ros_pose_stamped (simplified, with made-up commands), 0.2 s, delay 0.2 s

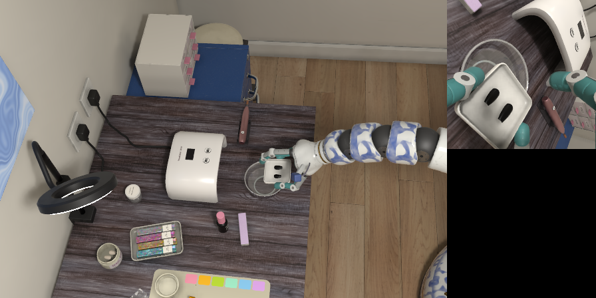R 815 -76 98, 78 -4 -63, 31 -84 44, 74, tips 0 -50 146, 35 20 146, -39 23 147. Camera 732 661 1382, 15 -51 -85, -99 -14 -9
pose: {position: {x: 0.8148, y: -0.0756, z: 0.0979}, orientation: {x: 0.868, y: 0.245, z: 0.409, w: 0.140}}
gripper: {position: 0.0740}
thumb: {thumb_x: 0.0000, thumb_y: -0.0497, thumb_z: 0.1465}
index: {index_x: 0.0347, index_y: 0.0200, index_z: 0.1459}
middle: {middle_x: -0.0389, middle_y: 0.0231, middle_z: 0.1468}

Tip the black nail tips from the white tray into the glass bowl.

pose: {position: {x: 0.8273, y: -0.1074, z: 0.1036}, orientation: {x: 0.827, y: 0.403, z: 0.349, w: 0.177}}
gripper: {position: 0.0594}
thumb: {thumb_x: 0.0000, thumb_y: -0.0465, thumb_z: 0.1460}
index: {index_x: 0.0359, index_y: 0.0202, index_z: 0.1460}
middle: {middle_x: -0.0363, middle_y: 0.0196, middle_z: 0.1469}
